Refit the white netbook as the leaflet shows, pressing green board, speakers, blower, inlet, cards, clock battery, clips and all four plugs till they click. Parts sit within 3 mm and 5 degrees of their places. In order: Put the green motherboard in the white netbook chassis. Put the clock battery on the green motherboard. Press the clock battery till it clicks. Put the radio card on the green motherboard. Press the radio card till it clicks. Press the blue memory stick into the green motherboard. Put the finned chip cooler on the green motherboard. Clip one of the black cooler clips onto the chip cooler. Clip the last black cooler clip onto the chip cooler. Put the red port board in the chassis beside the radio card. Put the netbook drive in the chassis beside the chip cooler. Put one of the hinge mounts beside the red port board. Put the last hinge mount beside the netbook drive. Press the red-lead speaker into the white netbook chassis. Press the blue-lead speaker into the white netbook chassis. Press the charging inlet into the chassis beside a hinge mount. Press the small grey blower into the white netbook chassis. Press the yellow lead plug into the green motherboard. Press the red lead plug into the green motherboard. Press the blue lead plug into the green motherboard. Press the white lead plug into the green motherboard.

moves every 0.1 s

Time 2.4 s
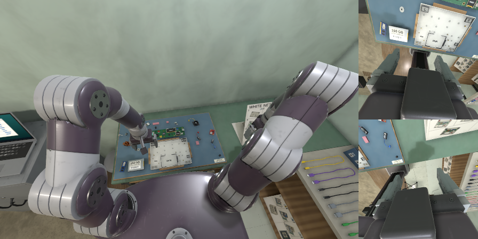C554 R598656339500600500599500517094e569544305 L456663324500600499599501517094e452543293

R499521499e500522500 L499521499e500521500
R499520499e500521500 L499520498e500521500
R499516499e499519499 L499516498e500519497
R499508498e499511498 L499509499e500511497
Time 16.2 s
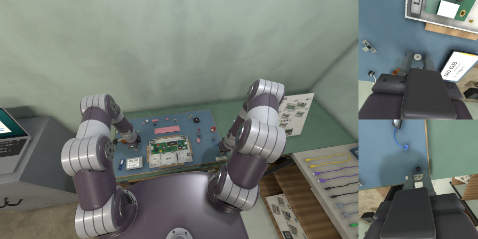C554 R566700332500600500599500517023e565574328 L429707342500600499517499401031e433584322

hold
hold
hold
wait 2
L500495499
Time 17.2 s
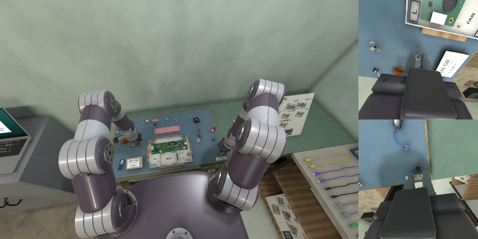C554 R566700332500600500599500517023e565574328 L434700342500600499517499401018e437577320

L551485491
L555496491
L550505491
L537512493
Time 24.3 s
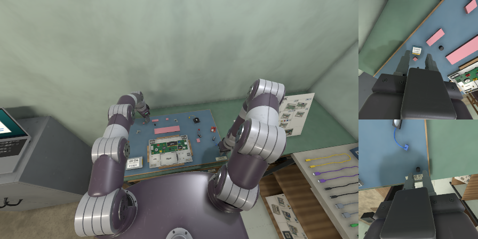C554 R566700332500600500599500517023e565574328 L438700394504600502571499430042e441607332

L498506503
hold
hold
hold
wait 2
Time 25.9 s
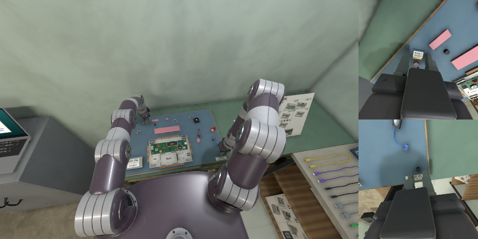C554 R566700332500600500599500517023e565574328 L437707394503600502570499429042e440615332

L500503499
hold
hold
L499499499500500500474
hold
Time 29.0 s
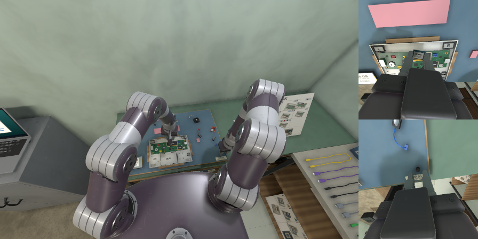C554 R566700332500600500599500517023e565574328 L486696352499600504600502496029e472579319

L542506462499481499500
L533512470500485499500
L520515481500491499500
L510513490500495499500
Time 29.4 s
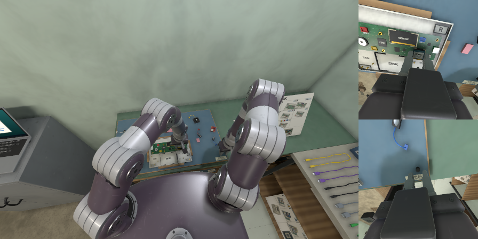C554 R566700332500600500599500517023e564574329 L498701342498600503599502515029e483581313

L503508495
L501503498
hold
L500500499
hold
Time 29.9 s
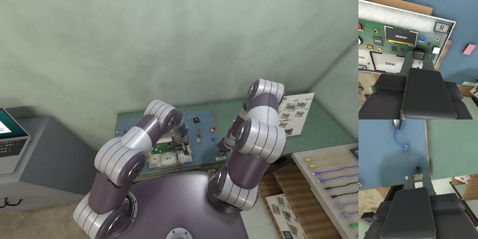C554 R566700332500600500599500517023e564574328 L499703341498600503599501516029e484583313

hold
L499499499
hold
hold
hold
hold
L499499500
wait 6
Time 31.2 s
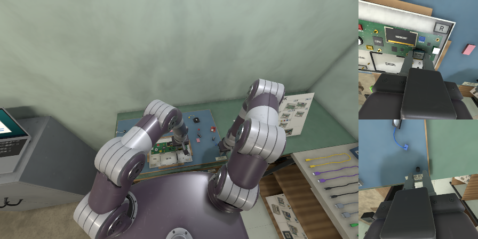C554 R566700332500600500599500517023e564574328 L499703341498600503599501516029e484583313

L499500498498500499500
L499500498497500499500
L499501498496500499500
L499502498496500499500
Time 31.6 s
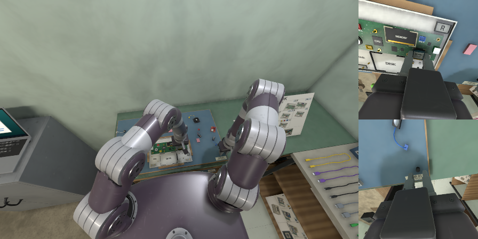C554 R566700332500600500599500517023e564574328 L499703341499600499599501516029e483584315

L499503499
L499503499
L499502499
hold
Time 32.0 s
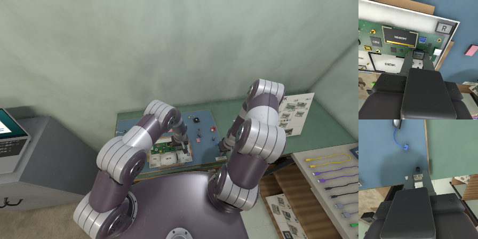C554 R566700332500600500599500517023e564574328 L499705341500600497599500516029e483585315

hold
hold
hold
L499500499500500500510
L499500499500500500505
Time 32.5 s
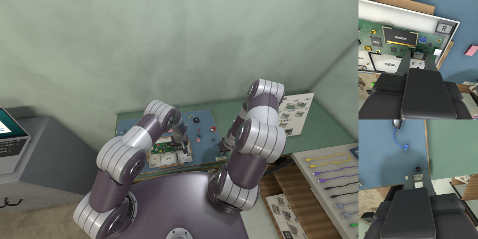C554 R566700332500600500599500517023e564574329 L499705341500600497599500516039e483585315

hold
hold
hold
hold
hold
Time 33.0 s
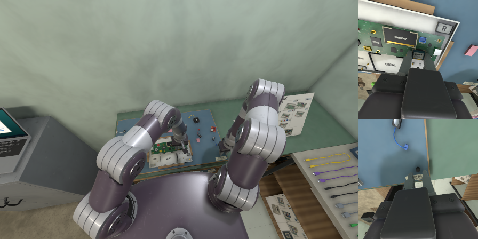C554 R566700332500600500599500517023e564574329 L499705341500600497599500516033e483585315

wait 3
L499499499
L499497499
L500495500
L500495501501500500500
L500497501
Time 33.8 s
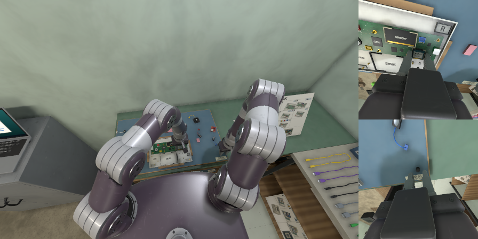C554 R566700332500600500599500517023e564574328 L499703341500600498599500516034e483584315

L500499501501500500466
L500500501
L500502500501500500500
L499504499
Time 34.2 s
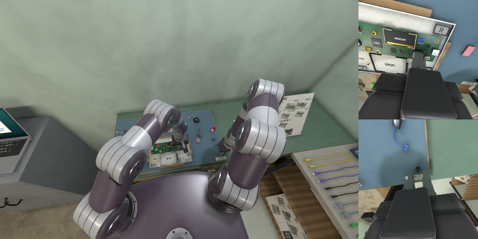C554 R566700332500600500599500517023e564574328 L499704342500600499599500516000e483584315

L499506498
L499507498
L499508498
hold
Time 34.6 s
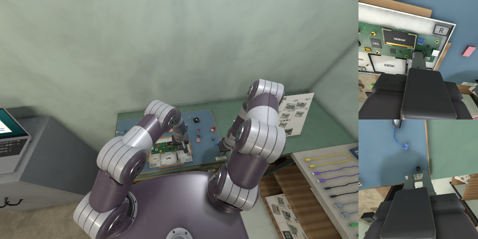C554 R566700333500600500599500517023e565574329 L499704343500600500599500516000e484585316

hold
L499505498
L499502498
L499499498
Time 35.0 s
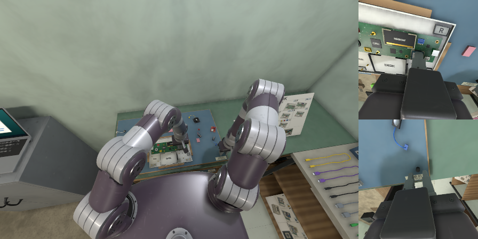C554 R566700332500600500599500517023e564574329 L499704342500600499599500516000e483585315

L499497498
hold
hold
hold
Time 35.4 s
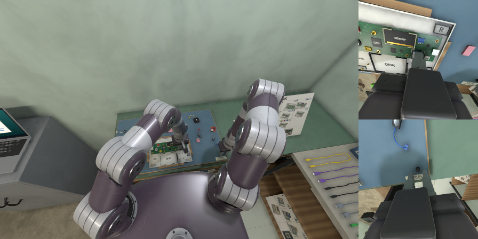C554 R566700332500600500599500517023e564574328 L499704342500600499599500516000e483584315

L499499499
L499498499
L499494499
L497489498
L489485496
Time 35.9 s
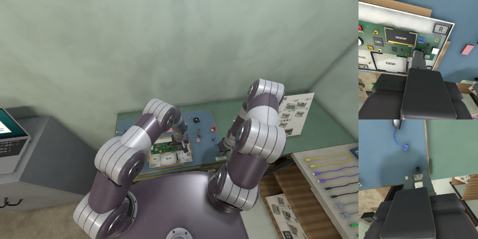C554 R566700332500600500599500517023e564574328 L499701342500600499599500516000e482582314

L478483493500502500540
L463488488500503500540
L449495484500504501540
L440499482500505501511
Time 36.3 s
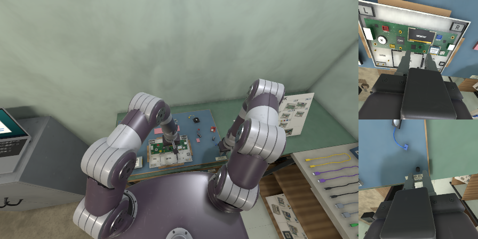C554 R566700332500600500599500517023e564574329 L484697337500600499599500513040e473575314

L435500480500506500500
L433500479500506500500
L433500479500505501500
L433500479500505501500
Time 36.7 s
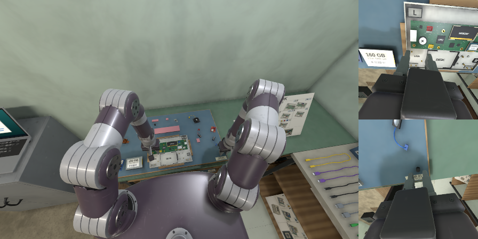C554 R566700332500600500599500517023e565574328 L456697328501600500600499504042e454571314

Re500500501 L432500478500505501500e446499491
L432500478499506501500
L433500478499506500500
L438502482500505500500
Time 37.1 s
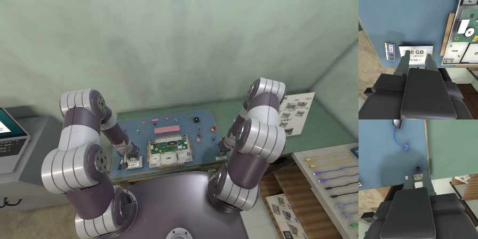C554 R566699332500600500599500517023e565573329 L428696319500600499600500495042e430570312

L445504486500504500500
L459506491500503501500
L473507496500502501500
L486506499
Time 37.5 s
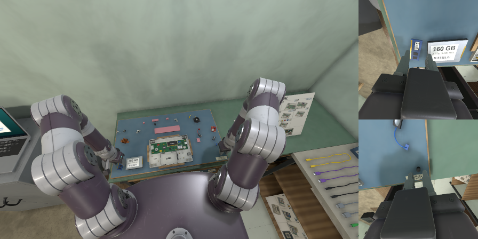C554 R566699332500600500599500517023e565573329 L411700313501600499600499491042e414573308

L495503501e509508482
Le512505483
Le511504484
Le510504485
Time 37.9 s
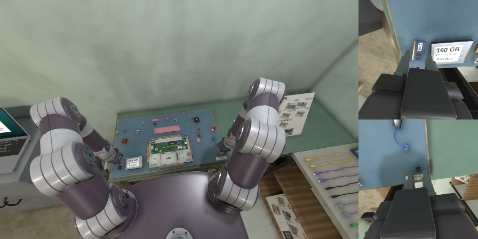C554 R566699332500600500599500517023e565573329 L410700313501600499600499491042e414574307

Le510504485
Le510504486
Le509504486
Le509504486
Le509504486
Le509504486
Le509504486
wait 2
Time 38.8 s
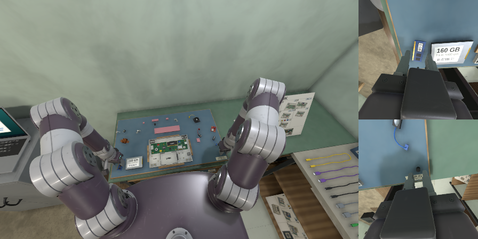C554 R566699332500600500599500517023e565573329 L410701314500600499600499491042e414574307

L500500499
hold
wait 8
L501503499500499500500
L501507499
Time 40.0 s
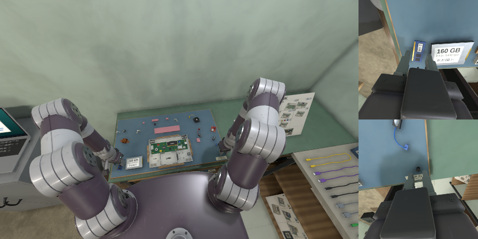C554 R566699332500600500599500517023e565573329 L410702314500600499600499491042e414575307

L501509499500498500500
L501509499
L500508499500499500500
L500506499
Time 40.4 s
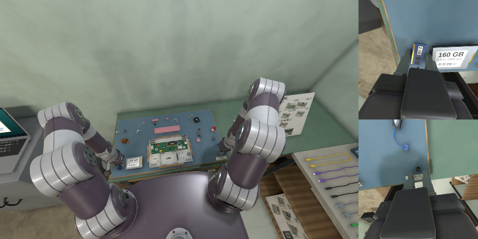C554 R566699332500600500599500517023e565573329 L410706314501600499600499493042e414579307

hold
L500500499
hold
hold
L500500500500500500474
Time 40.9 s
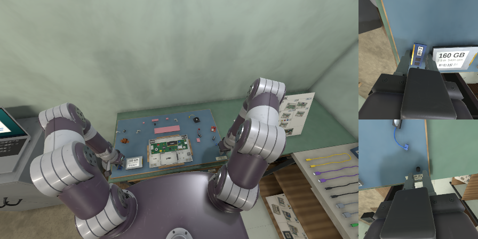C554 R566699332500600500599500517023e565573329 L410706314501600499600499493036e414580307

hold
hold
L500499499
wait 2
L500495499
L500489499
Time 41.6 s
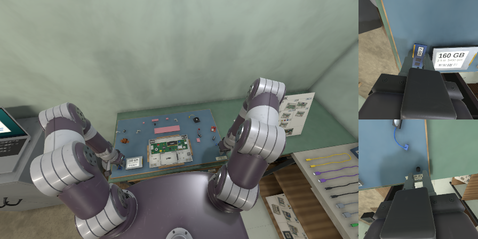C554 R566699332500600500599500517023e565573329 L410706314501600499600499493029e414579307

L502480500500499500500
L505475501500496500500
L516479505500489500500
L529487511500481500500
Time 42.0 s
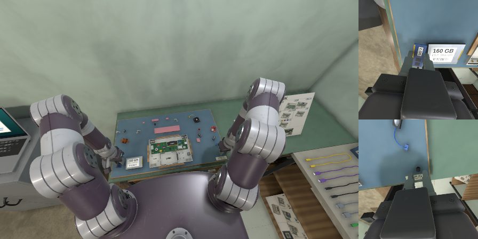C554 R566699332500600500599500517023e565573329 L413697315500600499600500501029e418570307

L544494518500472500500
L555498522500464500500
L562500525500460500500
L563499528500458500500
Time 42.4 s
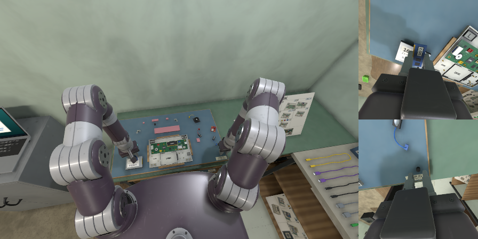C554 R566699332500600500599500517023e565573329 L435696324500600499587501549029e436569317

L564498531500457499500
L565497532500457499500
L565496533500457499500
L563497532501457500500
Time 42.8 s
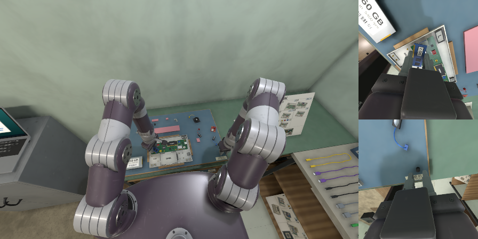C554 R566700332500600500599500517023e565573328 L462696337500600498540502592029e459570323

L559502527501461500500
L553507522501465499500
L539512516501474499500
L524515509501484498500
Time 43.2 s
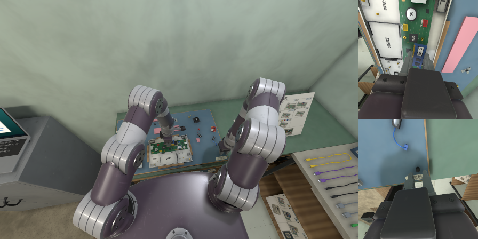C554 R566700332500600500599500517023e564573329 L483698347499600499491501600029e474577322

L511512504501492498500
L503507501500497499500
L500503499
hold
